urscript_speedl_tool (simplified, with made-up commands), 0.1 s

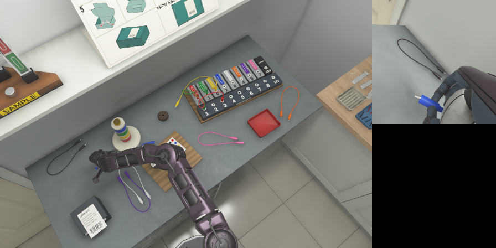R -403 1159 342, -7 100 -6, -79 -1 61, 0, tips 14 29 90, 16 47 92, 6 37 53, -9 36 47, -19 35 43. Base. Camera 1261, -2 91 42, 100 2 0

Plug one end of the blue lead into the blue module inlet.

speedl(in_tool([-0.095, -0.045, -0.269, -0.08, -0.85, -0.59]), a=5)
rq_move(255)
set_thumb([0.000, 0.000, 0.000])
set_index([0.000, 0.000, 0.000])
set_middle([0.000, 0.000, 0.000])
set_ring([0.000, 0.000, 0.000])
set_little([0.000, 0.000, 0.000])
set_base([0.000, 0.000, 0.00])
